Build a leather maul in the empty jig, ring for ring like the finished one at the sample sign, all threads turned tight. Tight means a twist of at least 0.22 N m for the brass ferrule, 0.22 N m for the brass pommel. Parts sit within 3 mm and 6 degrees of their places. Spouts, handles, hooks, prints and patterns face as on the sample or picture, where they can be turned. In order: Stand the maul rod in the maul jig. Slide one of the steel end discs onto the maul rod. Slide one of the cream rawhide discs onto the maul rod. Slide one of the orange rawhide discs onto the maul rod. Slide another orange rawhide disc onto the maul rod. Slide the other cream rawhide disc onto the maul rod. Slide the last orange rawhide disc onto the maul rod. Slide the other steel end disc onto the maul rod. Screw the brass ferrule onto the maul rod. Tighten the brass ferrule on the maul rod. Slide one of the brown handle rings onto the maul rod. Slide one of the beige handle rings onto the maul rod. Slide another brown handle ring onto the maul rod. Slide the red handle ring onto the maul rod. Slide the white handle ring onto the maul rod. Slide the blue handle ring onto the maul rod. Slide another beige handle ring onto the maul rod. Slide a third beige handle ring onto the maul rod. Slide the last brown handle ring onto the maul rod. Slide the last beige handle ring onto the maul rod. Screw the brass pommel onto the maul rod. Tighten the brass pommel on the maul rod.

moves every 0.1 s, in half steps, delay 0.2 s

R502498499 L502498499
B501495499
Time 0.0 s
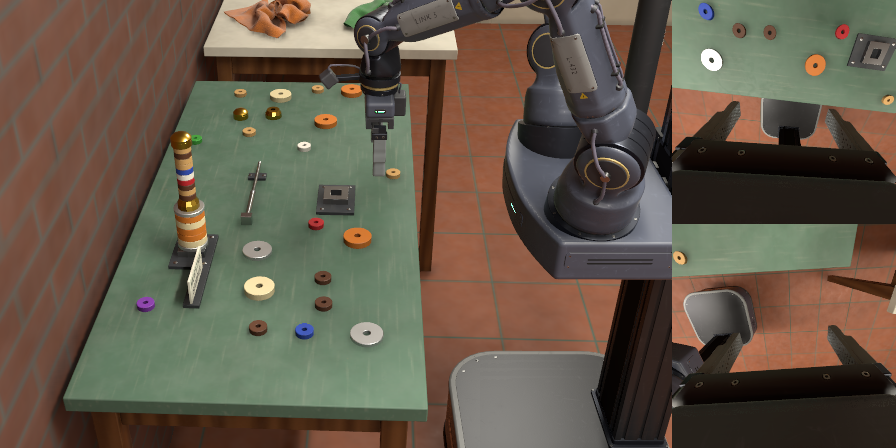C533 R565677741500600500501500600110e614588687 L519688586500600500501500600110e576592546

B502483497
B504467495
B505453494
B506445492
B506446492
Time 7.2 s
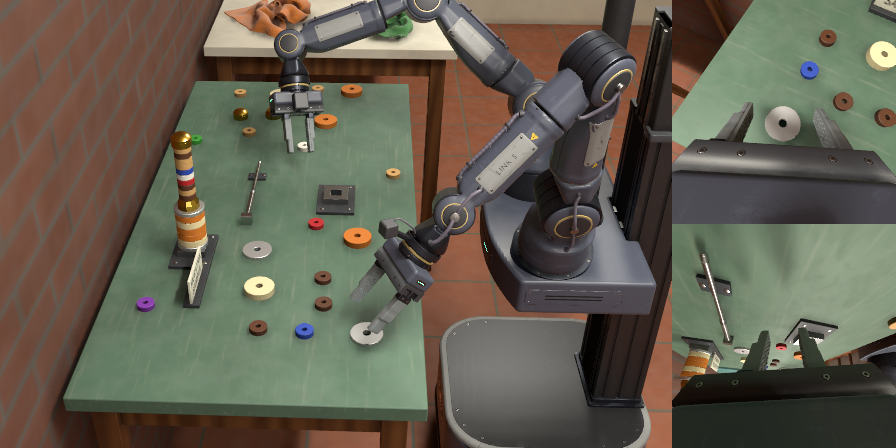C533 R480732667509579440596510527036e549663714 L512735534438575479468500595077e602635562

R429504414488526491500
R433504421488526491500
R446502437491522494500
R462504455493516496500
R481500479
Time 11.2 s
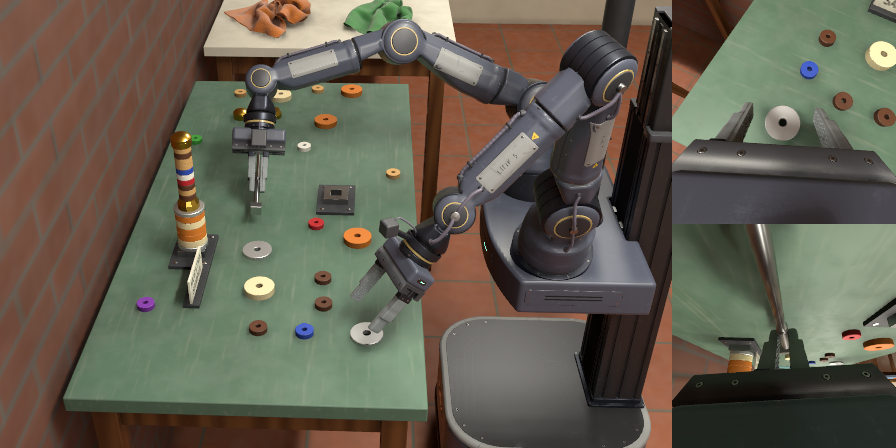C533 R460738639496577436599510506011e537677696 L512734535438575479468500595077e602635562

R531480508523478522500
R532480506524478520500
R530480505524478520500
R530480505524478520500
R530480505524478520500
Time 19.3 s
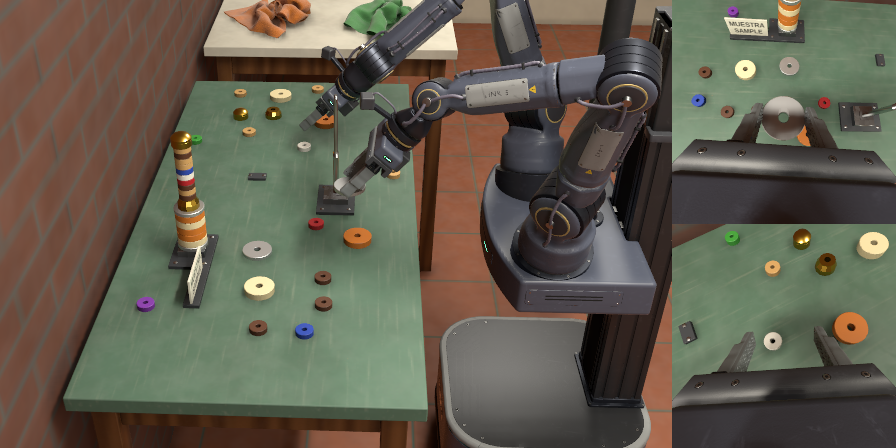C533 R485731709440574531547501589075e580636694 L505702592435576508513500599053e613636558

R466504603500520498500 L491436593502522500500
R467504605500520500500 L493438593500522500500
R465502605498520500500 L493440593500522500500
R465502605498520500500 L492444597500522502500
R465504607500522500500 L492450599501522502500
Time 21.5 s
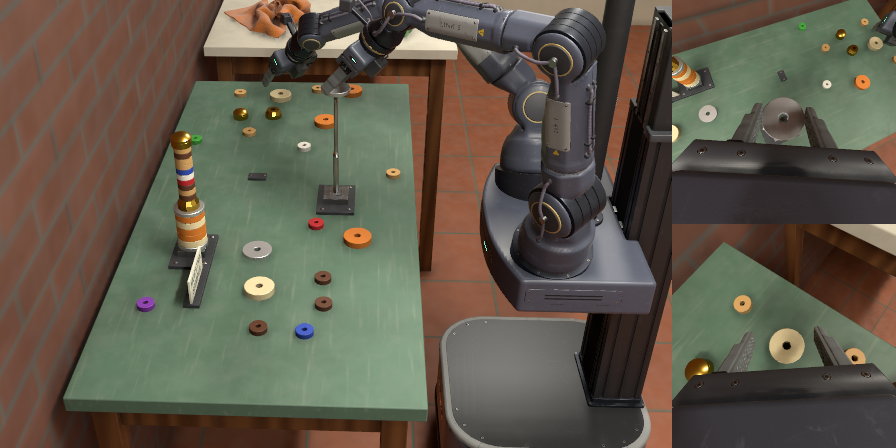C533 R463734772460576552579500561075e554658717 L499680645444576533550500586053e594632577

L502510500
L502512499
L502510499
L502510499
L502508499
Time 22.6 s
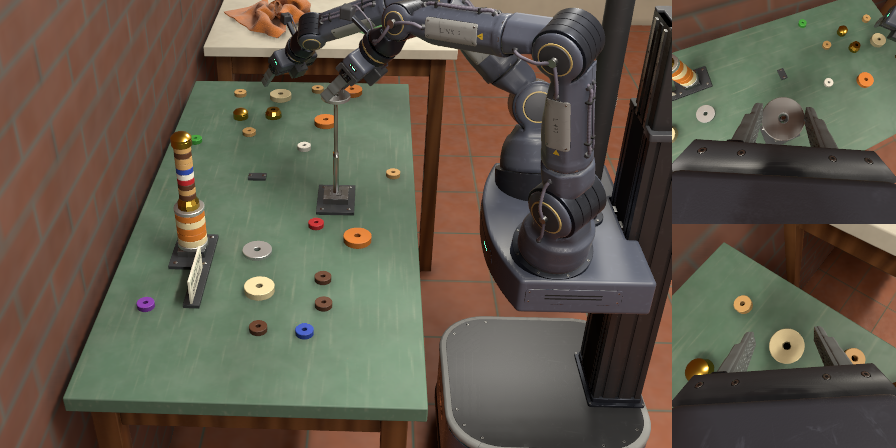C533 R463734772460576552579500561075e555658717 L499684645444576533551500586053e594632577

L502566499
L502584499
L502594499
L502590499
L502572499
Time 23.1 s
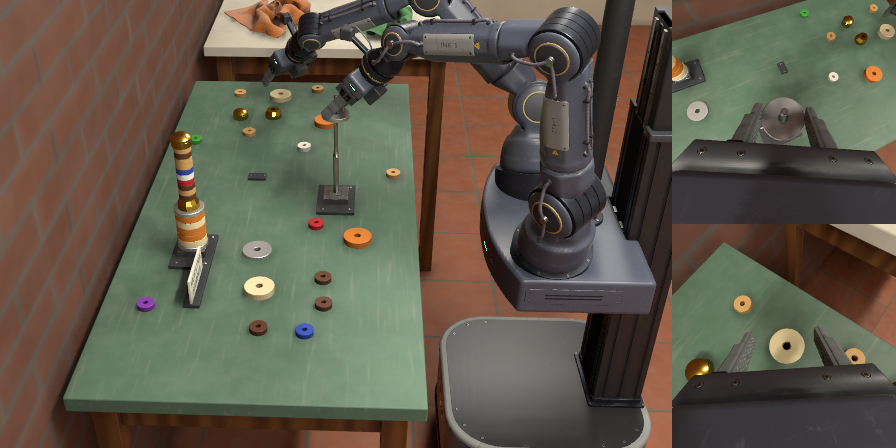C533 R463734772460576552579500561075e555658717 L499697645444576533551501586053e592632579

L502552499
L503542497
R502500499 L502546499
R502514500 L502562499
R502528500 L502582499
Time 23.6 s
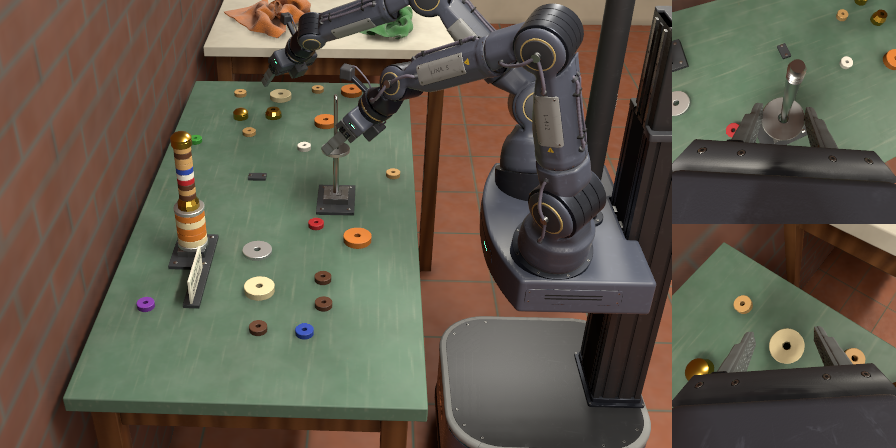C533 R463734772460576552579500561075e555658717 L499715645444576533551501586053e587632584

R502538500 L502586499
R502536499 L502576499
R502532499 L502552499
R502524499 L504534499
R502514499 L502514499
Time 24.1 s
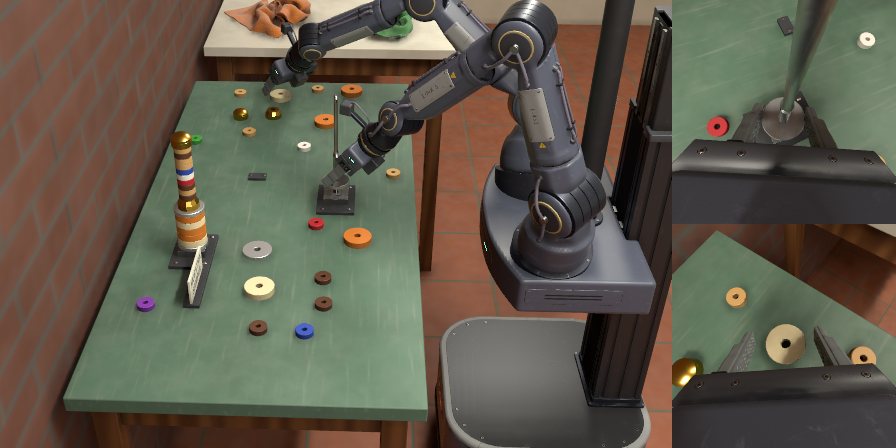C533 R463742772460576552579500561075e552660716 L499734645444576533551500586053e579635596

hold
L503504497
R500496500502500500460 L503504497500500500518
R500496500502500500460
R500498498500500500460
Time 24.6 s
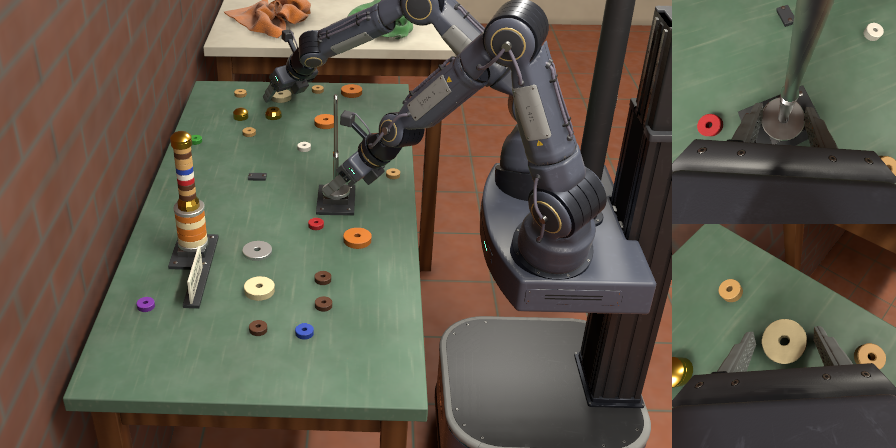C533 R464746772460575552579500561075e550662716 L499739645443575534551500586053e577636599

hold
hold
R502496499500500500460
R502496499500500500490
R502496499500500500490
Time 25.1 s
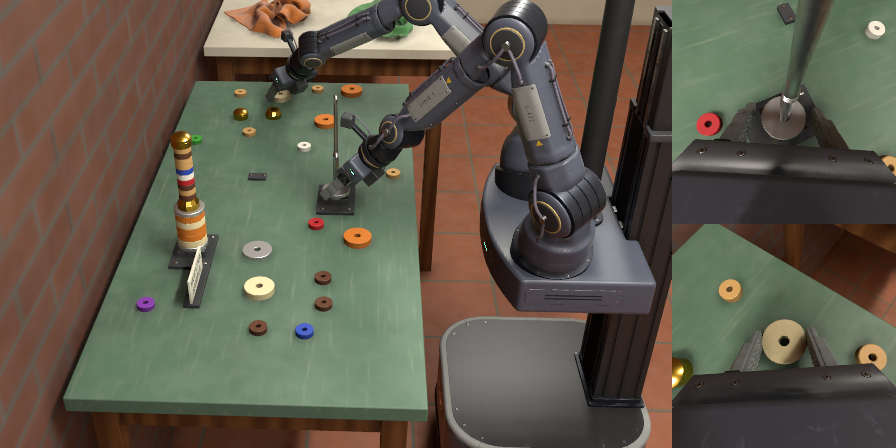C533 R464746772460575552579500561055e550662716 L499739645443575534551500586071e577636600

R502496499500500500490
hold
R500498498
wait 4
R503478495 L517496490
R506456485502498500500 L533492475500498500504
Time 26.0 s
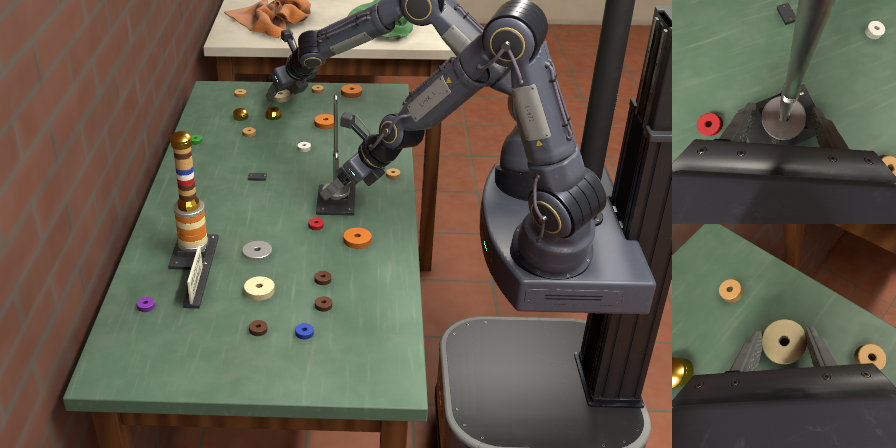C533 R464746772460576552579500561055e550662716 L499739645443575534551500586071e577636600

R513442456501486502500 L544486449500496500500
R520442429500476500500e553446493 L543486426500492500500
R523440411500472500500e562444493 L532486407500490500500
R524444407500472500500e560448490 L515488401500486500500
R524446405500470500500 L506490394500484498500
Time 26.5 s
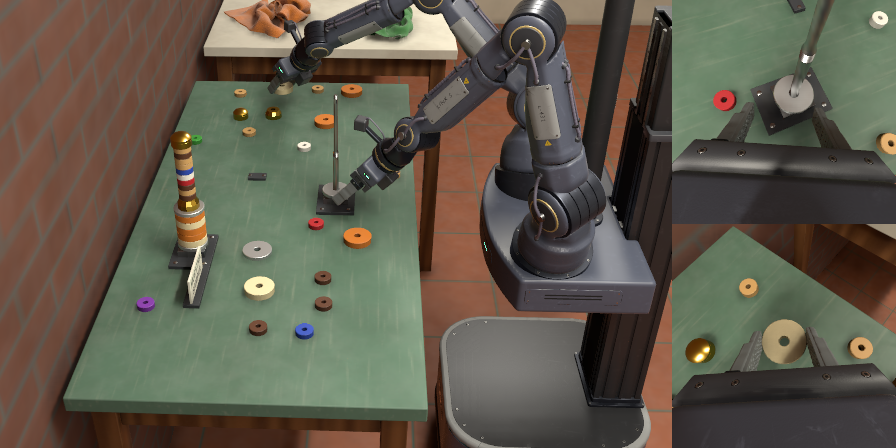C533 R466736764455575548573500568055e558654714 L507737636442575532549500587075e585633594

R524448407498470500500 L506492404500486498500
R524448407498472500500 L505492425500490500500
R525446407500472500500 L503494447498492500500
R525448407500470500500 L502496474
R525446407500470500500
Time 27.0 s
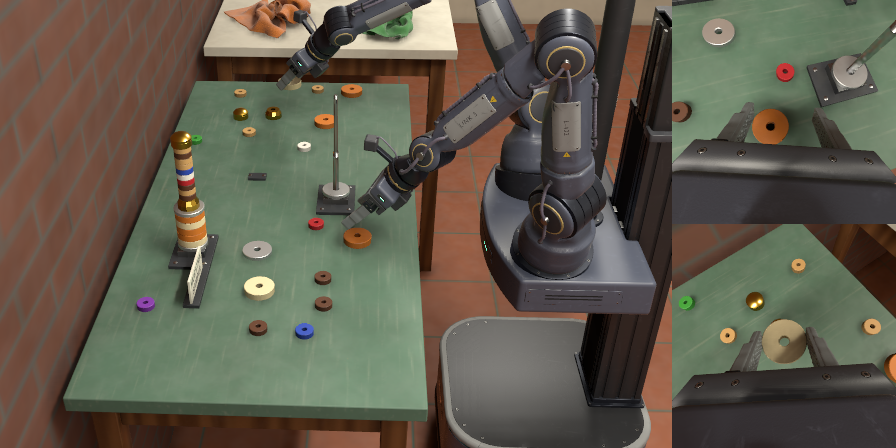C533 R472721739444575535553500585055e574641712 L509735611439575526538499592075e593632576

R526446405500470500500
R525448407500472500500
R528446404500472498500
R528446404499470498500
R527448408498470500500
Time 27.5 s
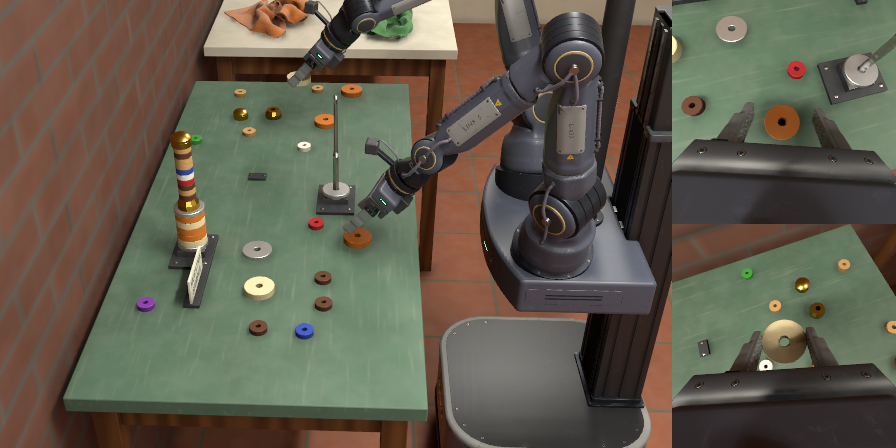C533 R478708715437575519529500596055e588636713 L509734608439576524537500593075e594632574

R526446405500470500500
R526446405500470500500
R526446404500470500500
R527448408500472500500
R530446406500472500500
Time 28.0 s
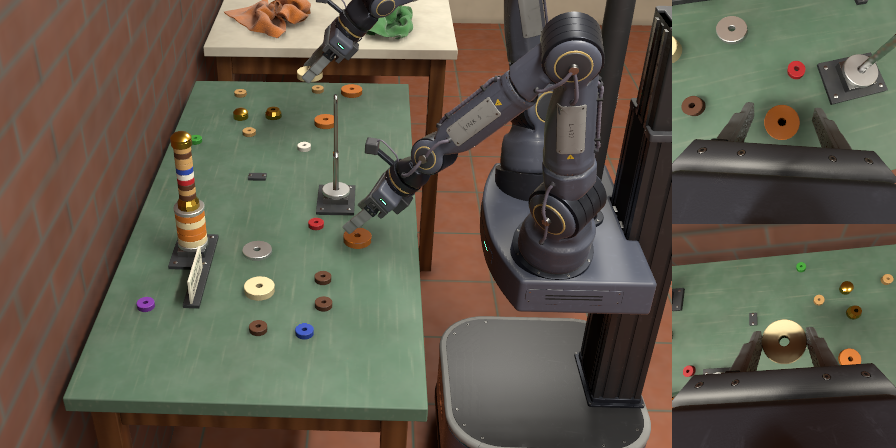C533 R485694690434575501502500600055e596634714 L509734608439576524537500593075e594632574

R530448405498470500500
R528450406498468500500
R529454402500468500500
R530464406500472502500
R528482412500474502500
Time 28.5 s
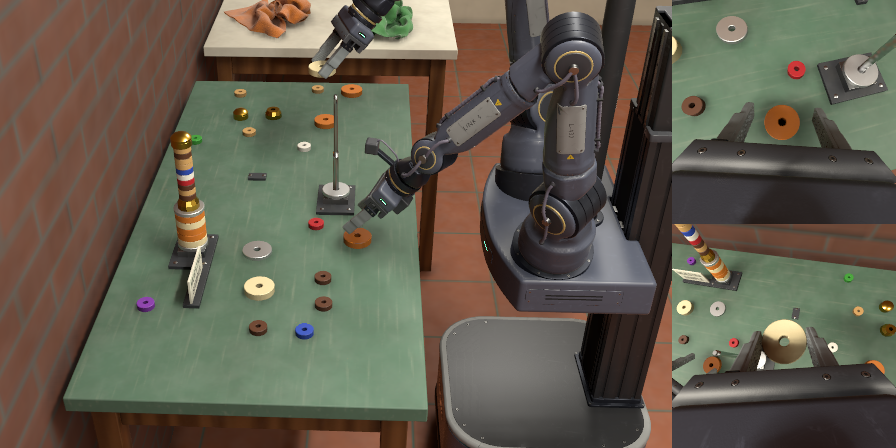C533 R493681665437576483475500597055e598634714 L509734608439576524536500593075e594632574

R525498424500478500500
R517514449500486500500
R509522473
R504516493
hold
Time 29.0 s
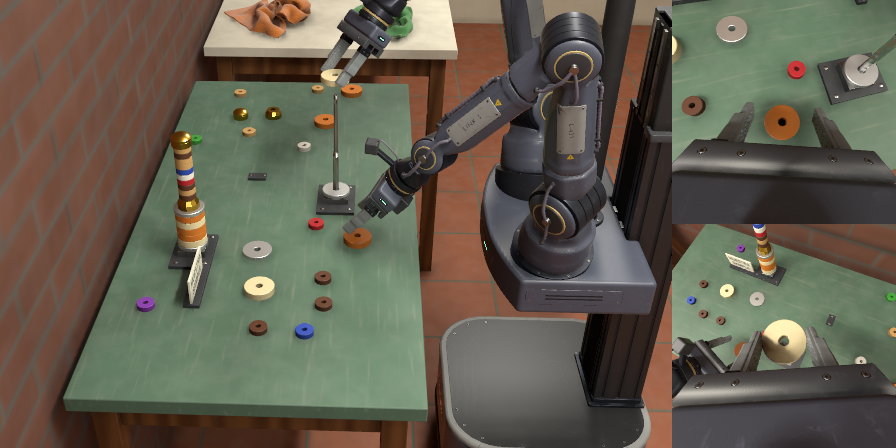C533 R499677644441576471455499589055e595633710 L509734608439576524536500593075e594632574

hold
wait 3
R501498502 L501500502
hold
R503498503
hold
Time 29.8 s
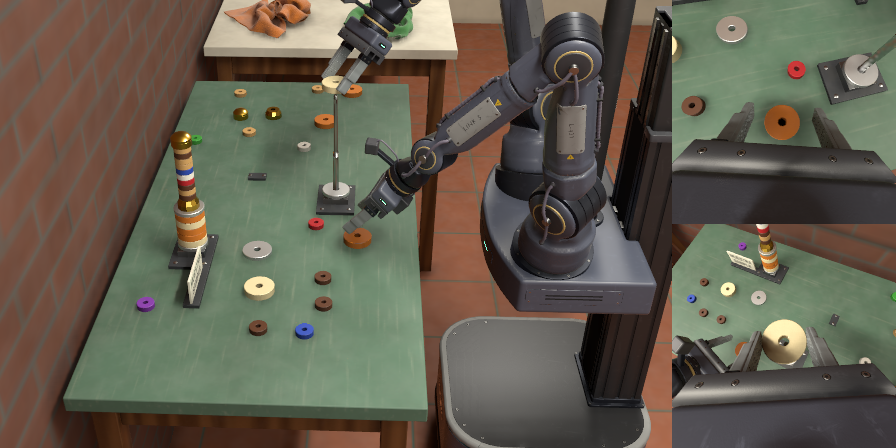C533 R499680643441575471455500589055e594633710 L509735608439576524537500593075e594632574

hold
R500514500
R500528500
R500538500
R502540500
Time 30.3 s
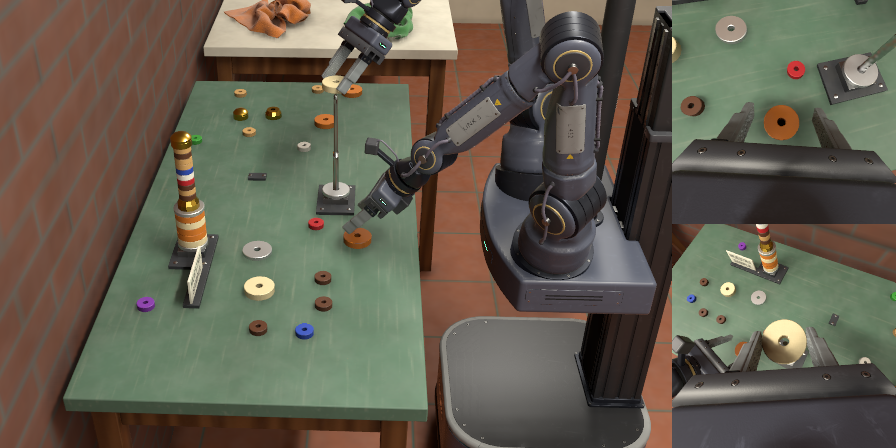C533 R499680644441575470455500589055e595633710 L509735608439576524537500593075e594632574

R502558500
R502578500
R502592500
R502594500
R502580500
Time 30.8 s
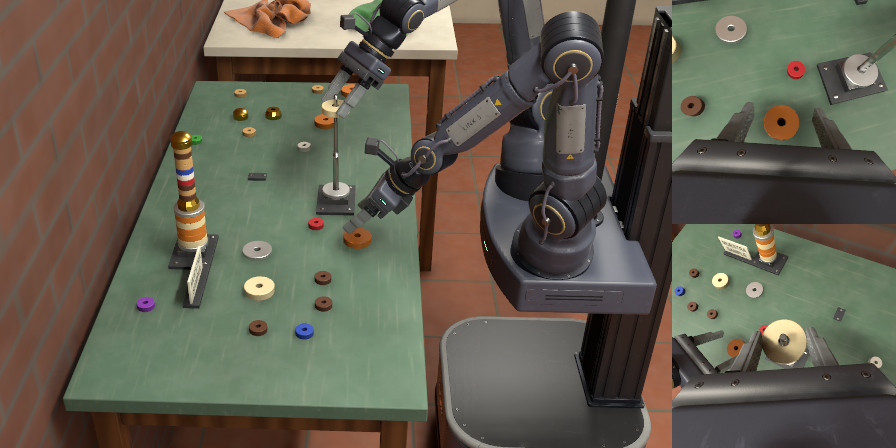C533 R499695644441575471455500589055e592634709 L509735608439576524537500593075e594632574

R504564501
R504546501
R502542499 L502500500
R502558499 L502514500
R502576500 L502530499500500502500
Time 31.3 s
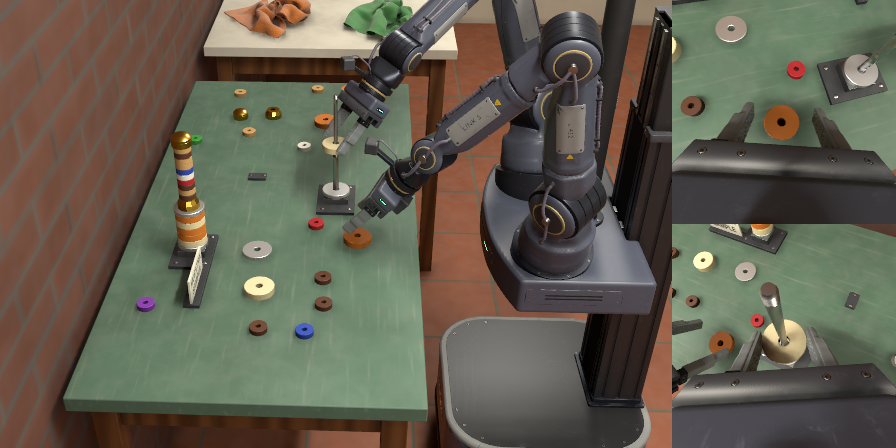C533 R499715644441575471455500589055e587634705 L509735608439576524537500593075e594632574

R502582500 L500538498
R502576500 L502538500
R502556500 L502532500
R502534500500500500500 L502524500
R502516500 L502514500
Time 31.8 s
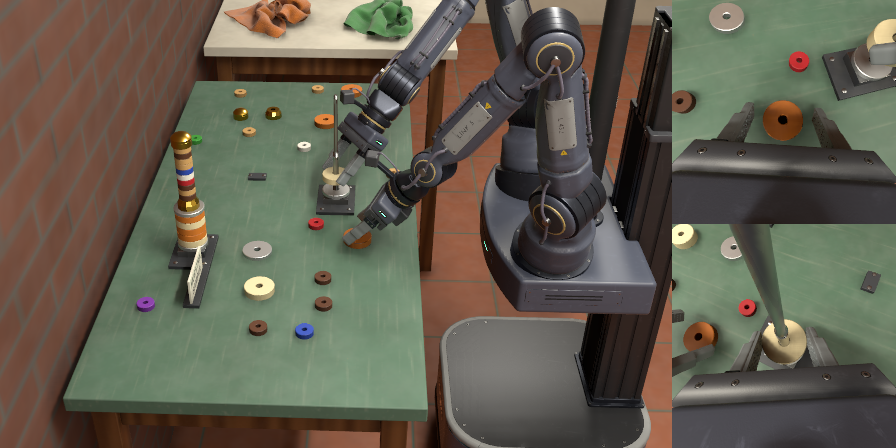C533 R499734644441575470455500589055e581636693 L509742608439575524537500593075e587633581

hold
hold
R502502500500500498514 L502498500500500500460
L502498500500500500460
L502498500500500500460
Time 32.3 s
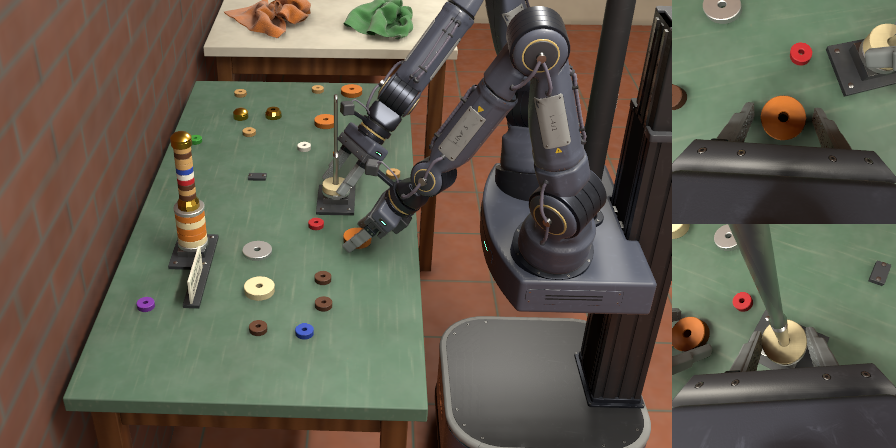C533 R499738644441575470455500589055e580636686 L509746608439575524536500593075e583633585

hold
L502498500500500500460
L502498500500500500460
L502498500500500500490
L500498500500500500490
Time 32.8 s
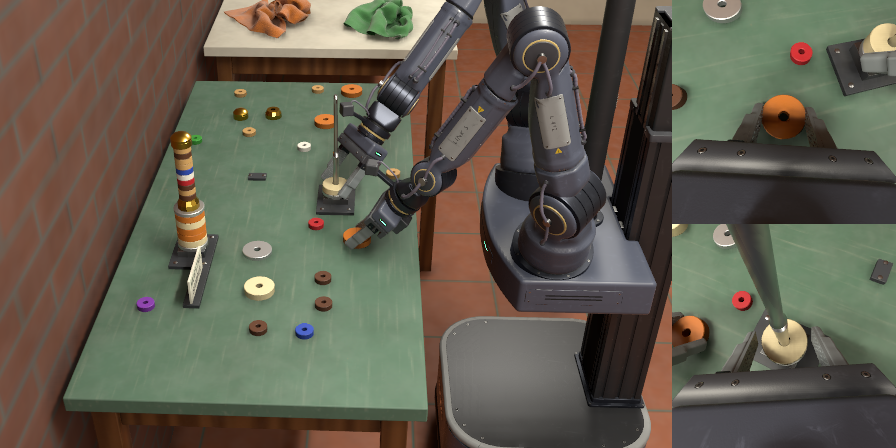C533 R499739644442576470455500589069e579636687 L510746608439575524536500593051e583633584

L500498500500500500490
L502498500
hold
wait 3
R520496511 L501478502
R539492526500502500506 L500452506
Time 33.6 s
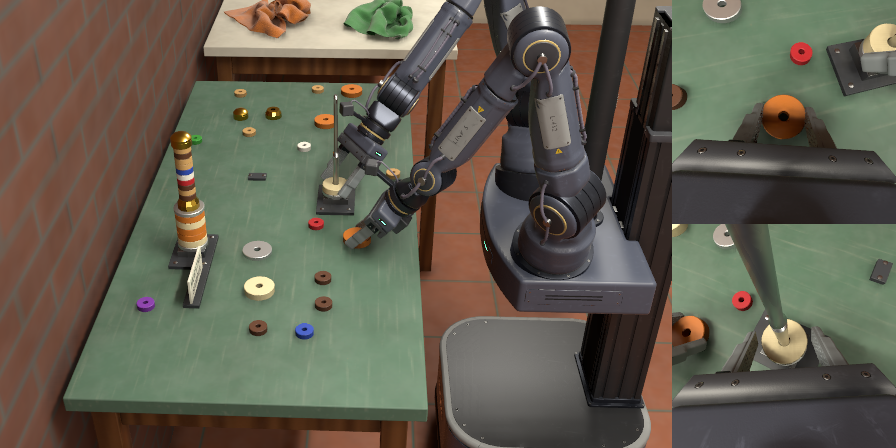C533 R499738644442576470455500589069e579636687 L509746608439576524536500593051e583633584

R546488553500510502500 L498424518500502502500
R542488579500518500500 L492406531500504500500
R525492597500526500500 L491398537500506500500
R509496612500532500500 L490394541500506500500
R501498612500534500500 L492396541500506500500
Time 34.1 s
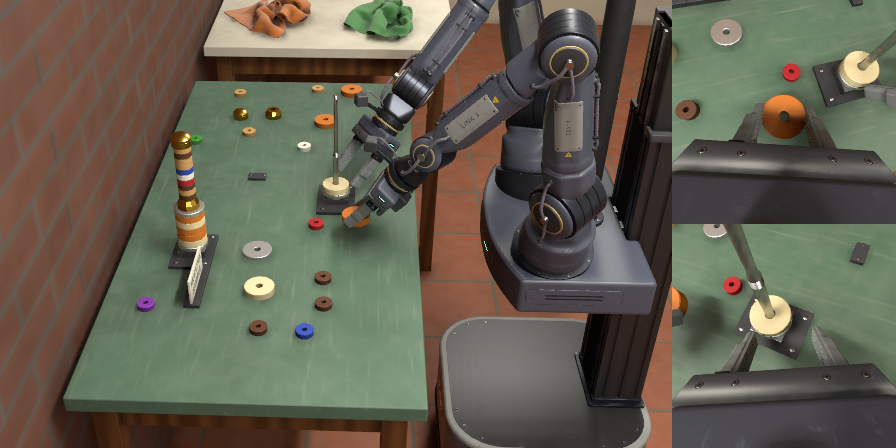C533 R507737654440576474460500592075e589633688 L509732611439575524538500593051e595632575

R500498614500534500500 L492398541500506500500
R501496612500534500500 L492400539502506500500
R502496616502536500500 L490396541502506500500
R502496614502536500500 L492396541500508500500
R503496610502534500500 L491400543500508502500
